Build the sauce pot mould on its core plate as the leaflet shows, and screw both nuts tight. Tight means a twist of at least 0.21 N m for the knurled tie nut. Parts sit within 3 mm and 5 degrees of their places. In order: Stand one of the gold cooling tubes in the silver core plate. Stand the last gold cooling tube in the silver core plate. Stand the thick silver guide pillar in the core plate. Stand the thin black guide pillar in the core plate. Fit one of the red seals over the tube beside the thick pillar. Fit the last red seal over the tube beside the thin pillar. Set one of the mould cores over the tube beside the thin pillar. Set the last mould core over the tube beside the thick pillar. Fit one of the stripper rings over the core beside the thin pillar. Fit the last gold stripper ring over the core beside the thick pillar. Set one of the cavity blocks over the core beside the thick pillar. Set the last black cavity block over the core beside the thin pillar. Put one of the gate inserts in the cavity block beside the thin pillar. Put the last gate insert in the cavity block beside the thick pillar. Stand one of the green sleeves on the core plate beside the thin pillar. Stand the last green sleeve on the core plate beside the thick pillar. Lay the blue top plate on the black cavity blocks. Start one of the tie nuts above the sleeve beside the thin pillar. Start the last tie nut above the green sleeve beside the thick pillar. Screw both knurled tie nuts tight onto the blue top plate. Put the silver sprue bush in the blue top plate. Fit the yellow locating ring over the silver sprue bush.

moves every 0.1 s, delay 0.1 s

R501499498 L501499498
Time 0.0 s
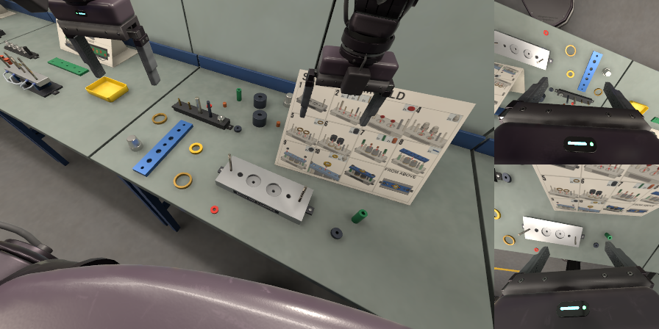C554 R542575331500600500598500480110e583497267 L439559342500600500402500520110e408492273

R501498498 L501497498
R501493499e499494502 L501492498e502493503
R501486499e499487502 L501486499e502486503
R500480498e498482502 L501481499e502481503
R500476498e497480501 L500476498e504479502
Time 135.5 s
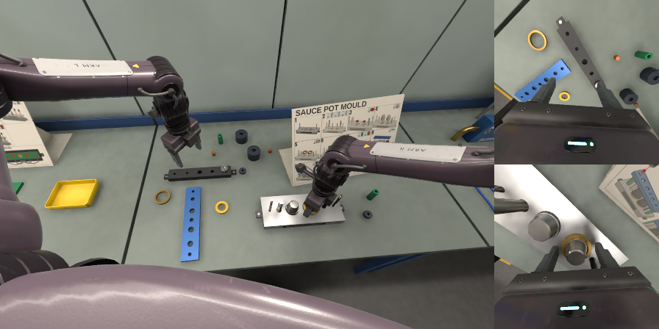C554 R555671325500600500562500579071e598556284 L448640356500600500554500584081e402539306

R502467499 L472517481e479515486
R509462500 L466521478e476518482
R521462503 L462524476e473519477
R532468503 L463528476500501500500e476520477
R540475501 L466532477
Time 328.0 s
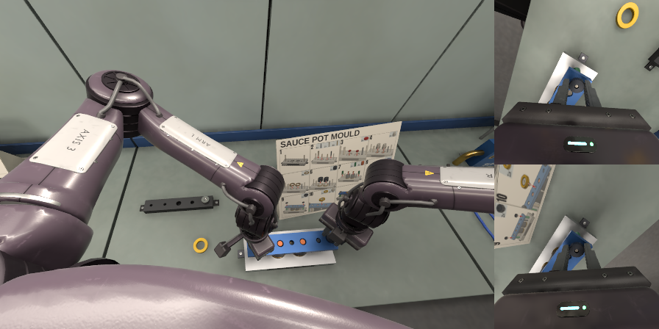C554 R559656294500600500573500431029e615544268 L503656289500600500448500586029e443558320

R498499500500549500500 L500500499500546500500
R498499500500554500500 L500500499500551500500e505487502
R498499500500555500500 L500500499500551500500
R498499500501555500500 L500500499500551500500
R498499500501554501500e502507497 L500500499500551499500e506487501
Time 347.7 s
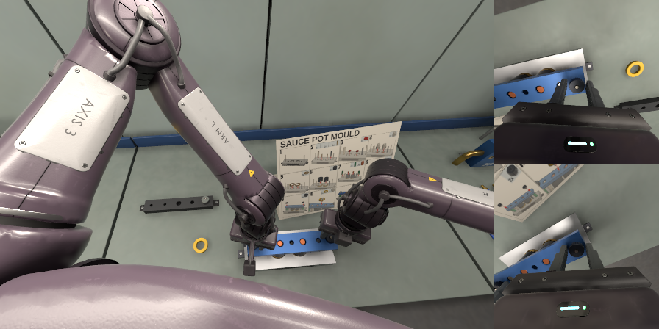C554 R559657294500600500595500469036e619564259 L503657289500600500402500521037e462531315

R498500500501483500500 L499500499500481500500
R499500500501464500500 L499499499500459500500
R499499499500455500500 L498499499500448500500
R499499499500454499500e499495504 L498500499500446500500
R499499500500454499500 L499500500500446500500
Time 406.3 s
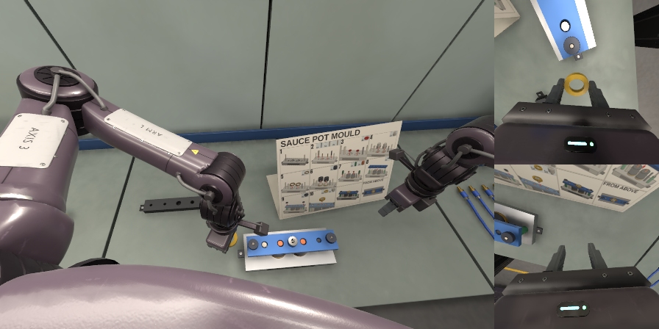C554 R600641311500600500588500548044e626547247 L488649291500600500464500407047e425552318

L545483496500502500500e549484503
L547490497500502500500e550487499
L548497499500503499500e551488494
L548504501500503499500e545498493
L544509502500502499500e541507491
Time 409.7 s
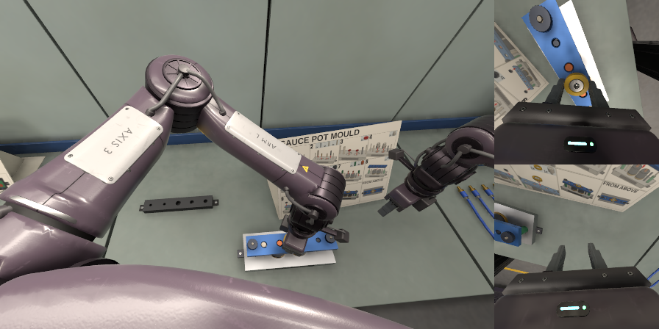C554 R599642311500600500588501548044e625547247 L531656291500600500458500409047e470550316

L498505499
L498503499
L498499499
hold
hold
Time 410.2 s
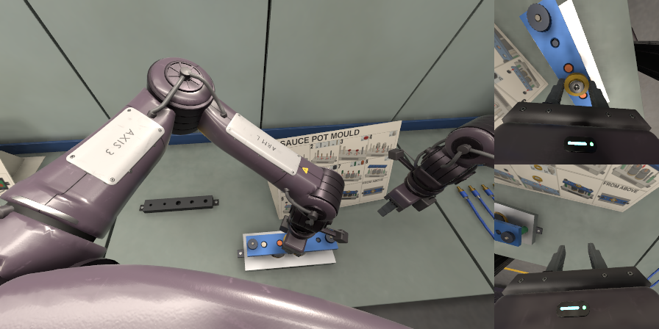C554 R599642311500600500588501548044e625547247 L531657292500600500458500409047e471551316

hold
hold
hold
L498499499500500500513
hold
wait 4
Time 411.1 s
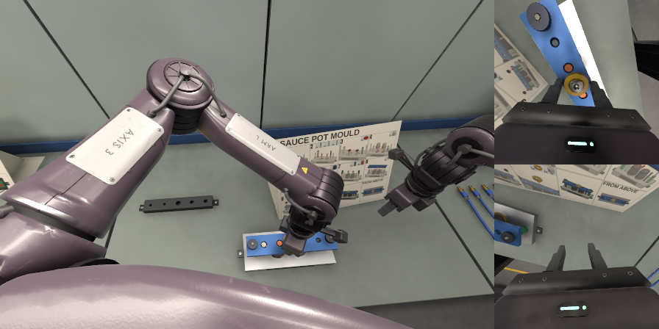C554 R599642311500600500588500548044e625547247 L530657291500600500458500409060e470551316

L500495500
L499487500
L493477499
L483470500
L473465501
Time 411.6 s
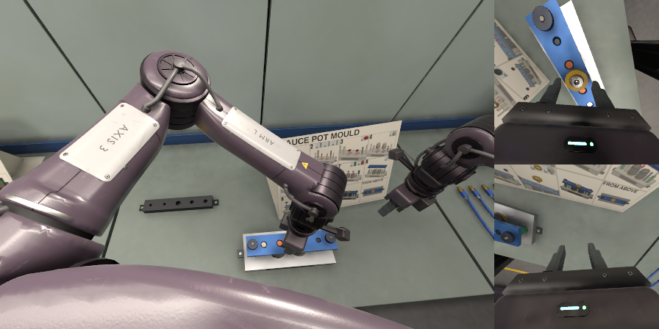C554 R599642311500600500588501548044e625547247 L529651292500600500458500409060e468548316

L466463501
L460464502
L457466503500500501500e460466498
L459470503e460465494
L463474501e461477493
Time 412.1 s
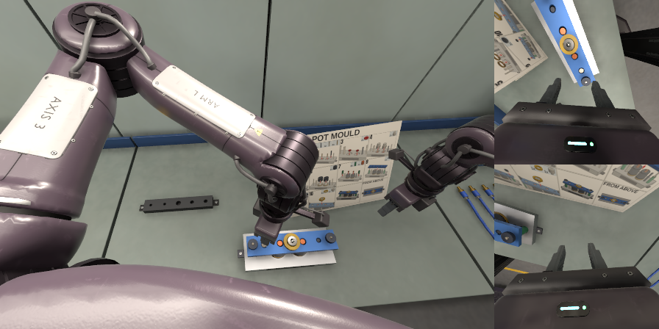C554 R600642311500600500588501548044e626547247 L511632293500600500458500409060e448533318

L470479500
L479485500
L487491500
L494496500
hold
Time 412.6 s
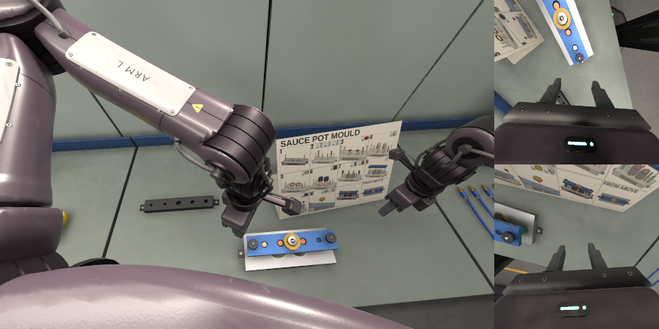C554 R600642311500600500588500548044e626547247 L497622294500600500458500409060e432525315

hold
hold
hold
hold
hold
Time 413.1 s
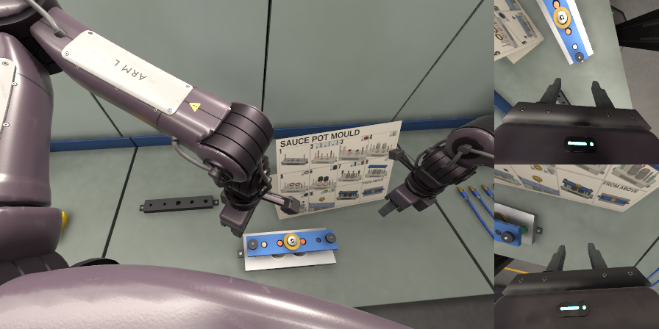C554 R600642311500600500588501548044e626547247 L497622294500600500458500409060e432525315

hold
hold
hold
hold
hold
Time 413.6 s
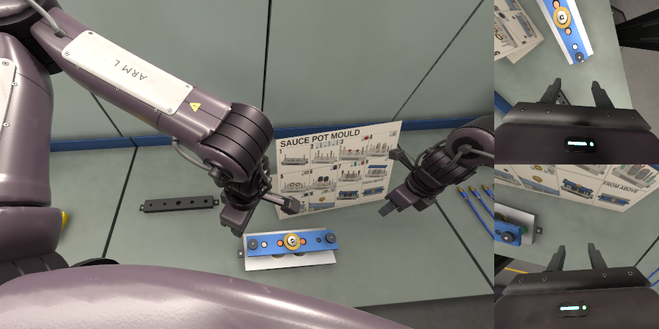C554 R600642311500600500588501548044e626547247 L497622294500600500458500409060e432525315

done
